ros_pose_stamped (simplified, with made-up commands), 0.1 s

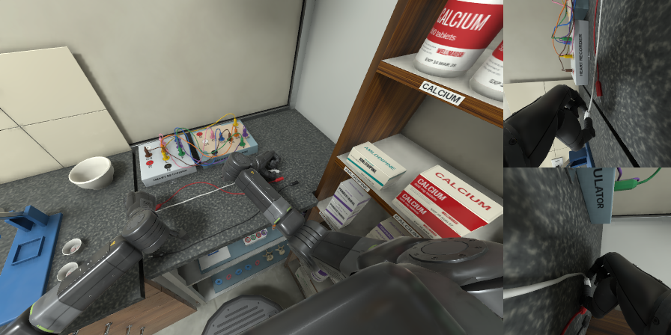R 485 -306 2, -33 -67 -67, 86 -50 8, 2, tips 17 34 105, 19 58 108, 6 44 69, -10 40 62, -21 40 56. L 471 199 34, 32 67 -67, -93 37 -8, 2, tips 18 -34 106, 19 -57 108, 6 -45 63, -11 -43 56, -22 -42 51. Base. Camera 65 -29 572, 62 -25 -74, -37 -93 0
right_pose: {position: {x: 0.4851, y: -0.3056, z: 0.0020}, orientation: {x: 0.800, y: 0.442, z: -0.333, w: 0.233}}
right_gripper: {position: 0.0016}
right_thumb: {thumb_x: 0.0170, thumb_y: 0.0341, thumb_z: 0.1053}
right_index: {index_x: 0.0186, index_y: 0.0579, index_z: 0.1077}
right_middle: {middle_x: 0.0064, middle_y: 0.0435, middle_z: 0.0691}
right_ring: {ring_x: -0.0099, ring_y: 0.0400, ring_z: 0.0615}
right_little: {little_x: -0.0208, little_y: 0.0396, little_z: 0.0556}
left_pose: {position: {x: 0.4711, y: 0.1989, z: 0.0339}, orientation: {x: -0.524, y: 0.747, z: 0.199, w: 0.356}}
left_gripper: {position: 0.0024}
left_thumb: {thumb_x: 0.0178, thumb_y: -0.0339, thumb_z: 0.1063}
left_index: {index_x: 0.0185, index_y: -0.0575, index_z: 0.1080}
left_middle: {middle_x: 0.0065, middle_y: -0.0450, middle_z: 0.0632}
left_ring: {ring_x: -0.0105, ring_y: -0.0431, ring_z: 0.0562}
left_little: {little_x: -0.0221, little_y: -0.0421, little_z: 0.0511}
base: {forward: 0.0000, left: 0.0000, turn_left: 0.000}

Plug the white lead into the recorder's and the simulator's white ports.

right_pose: {position: {x: 0.4847, y: -0.3057, z: 0.0004}, orientation: {x: 0.799, y: 0.443, z: -0.334, w: 0.232}}
right_gripper: {position: 0.0000}
right_thumb: {thumb_x: 0.0182, thumb_y: 0.0415, thumb_z: 0.1020}
right_index: {index_x: 0.0201, index_y: 0.0487, index_z: 0.1033}
right_middle: {middle_x: 0.0064, middle_y: 0.0435, middle_z: 0.0662}
right_ring: {ring_x: -0.0099, ring_y: 0.0400, ring_z: 0.0586}
right_little: {little_x: -0.0208, little_y: 0.0400, little_z: 0.0536}
left_pose: {position: {x: 0.4712, y: 0.1990, z: 0.0340}, orientation: {x: -0.524, y: 0.747, z: 0.199, w: 0.357}}
left_gripper: {position: 0.0000}
left_thumb: {thumb_x: 0.0186, thumb_y: -0.0383, thumb_z: 0.1038}
left_index: {index_x: 0.0193, index_y: -0.0528, index_z: 0.1059}
left_middle: {middle_x: 0.0065, middle_y: -0.0445, middle_z: 0.0635}
left_ring: {ring_x: -0.0103, ring_y: -0.0427, ring_z: 0.0564}
left_little: {little_x: -0.0217, little_y: -0.0420, little_z: 0.0510}
